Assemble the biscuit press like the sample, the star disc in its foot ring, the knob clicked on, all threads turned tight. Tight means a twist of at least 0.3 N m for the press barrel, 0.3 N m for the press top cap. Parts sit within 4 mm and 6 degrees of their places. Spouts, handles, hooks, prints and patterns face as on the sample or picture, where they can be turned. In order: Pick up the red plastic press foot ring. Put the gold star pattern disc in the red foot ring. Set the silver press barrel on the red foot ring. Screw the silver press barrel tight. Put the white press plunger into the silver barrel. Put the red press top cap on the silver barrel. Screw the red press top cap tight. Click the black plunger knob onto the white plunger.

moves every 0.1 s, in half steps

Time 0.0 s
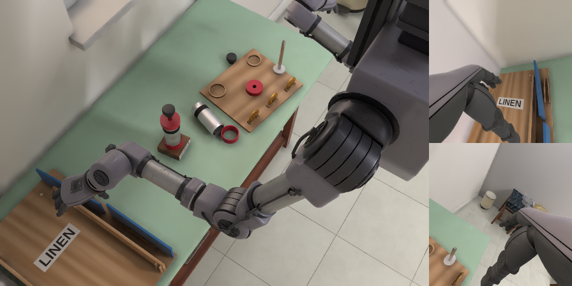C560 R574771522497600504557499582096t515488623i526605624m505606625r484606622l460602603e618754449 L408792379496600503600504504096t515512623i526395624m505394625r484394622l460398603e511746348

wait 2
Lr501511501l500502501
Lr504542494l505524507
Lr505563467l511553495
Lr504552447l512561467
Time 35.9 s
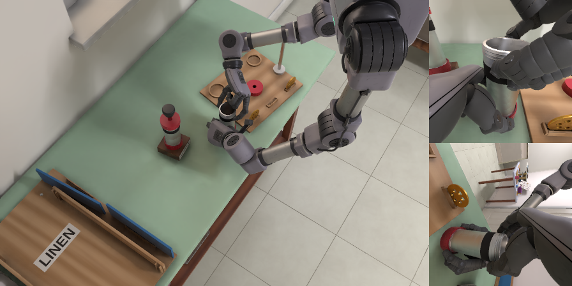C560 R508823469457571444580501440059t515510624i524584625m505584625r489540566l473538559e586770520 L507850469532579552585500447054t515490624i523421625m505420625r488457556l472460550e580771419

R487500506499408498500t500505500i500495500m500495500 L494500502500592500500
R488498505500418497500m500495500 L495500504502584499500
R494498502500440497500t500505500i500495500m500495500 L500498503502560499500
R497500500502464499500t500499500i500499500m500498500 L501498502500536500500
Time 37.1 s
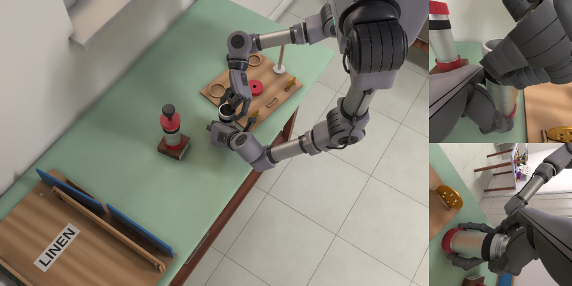C560 R509823469442571460556500417051t514513624i523578625m505579625r489540562l473538555e593770519 L507850468515579560597500476054t514489624i523421625m505419625r488457556l472460550e586770421

R502500493498560501500t501500500i500501500 L504500499500440500500
R500500497500536500500t501500500i500502500m500501500 L504500499500464500500
R497500500501508502500t500499500m500501500 L497500500498490501500
R497498503500484503500t500497500i500503500m500503500 L496500501498516501500
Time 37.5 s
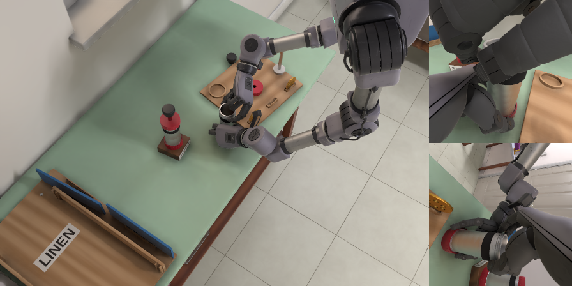C560 R509823468435571472540500408054t514511624i524581626m505580626r489540563l473538556e603767514 L507850468503579562600500496054t515489624i523421625m505419625r488457556l472460550e595769426

R495500504498456501500i500503500m500503500 L494500502500544500500
R492500506500432500500m500503500 L493500504500568500500
R487500509500412500500r500500501l500500501 L490500503500588500500
R487500509500404500500t501501500i500498500m500498500r500500503l500500503 L491500502500596500500
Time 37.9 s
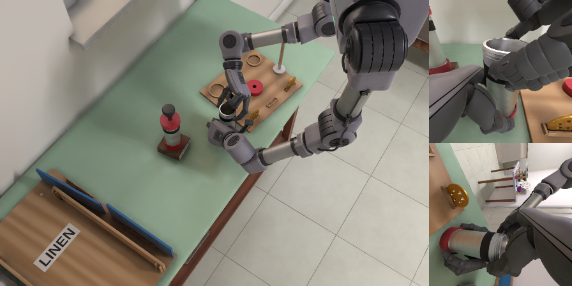C560 R508823469457570443580501440060t514509624i524583625m505584625r489540564l473538557e586770520 L507850469532579552584501446054t516490624i523421625m505419625r488457556l472460550e580771419

R488498508502406499500t501501500i500495500m500495500 L493500501499594498500
R490498506502418499500m500495500 L497498503500582497500
R494500502500440497500i500495500m500495500 L501498502500560497500
R497500500500466497500i500499500m500495500 L501498502502534499500
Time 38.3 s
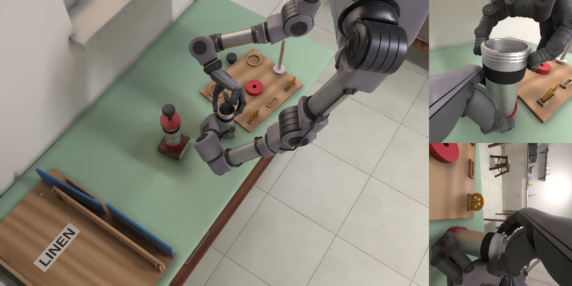C560 R507823469490570430599500487053t515509624i523578626m505578626r489540566l473538559e562769519 L507850469554579529547501412054t516489624i523421625m505419625r488457556l472460550e553766417

R502500499500492497500m500495500 L503500500500508500500
R504500499502516499500i500499500m500499500 L503500500500484500500
R508502501500546500500t500510500i500495500m500497499r500500499l500500499 L506502498499456498500
R512502498500568500500t501519498i499491499m500493498r500500497l500500497 L506502495500432500500
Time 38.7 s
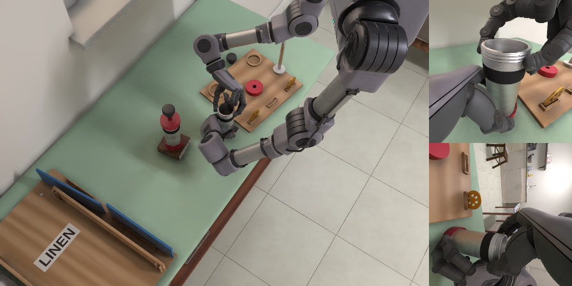C560 R508823469478571433595500468051t515511625i523577626m505576626r489540566l473538559e566770520 L507850469548579538563500422054t516489624i523421625m505419625r488457556l472460550e558768417

R515502496500586500500t502525496i499488498m500489496 L509502495500414500500
R512500492500598500500t502517498i499491499m500492498l500500499 L508500494500402500500
R512500492498594501500t501505500i500497500m500497500r500500501l500500501 L509500495500404500500
R508498494498580501500t500498500i500501500m500501500r500500502l500500502 L506500498501418502500
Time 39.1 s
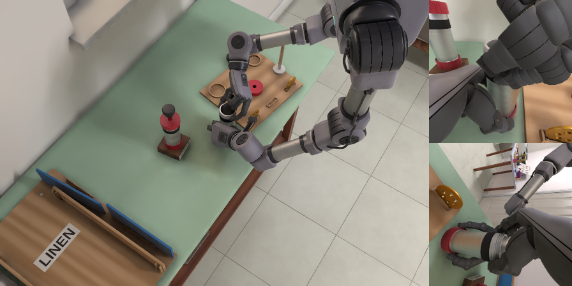C560 R509823468442571461556500417050t514512624i523577626m505576626r489540564l473538557e593770518 L508850469514579560597500477054t515489624i523421625m505419625r488457556l472460550e586770421

R502498496500558503500i500501500m500501500 L500500497500442500500
R500498497501536502500t500498500i500501500m500501500 L500500497498462501500
R499500498500518500500i500501500m500501500 L499500498498480501500t501475497i500512499m499514497
Rt501497500i500503500m500503500 Li500512499m499514497
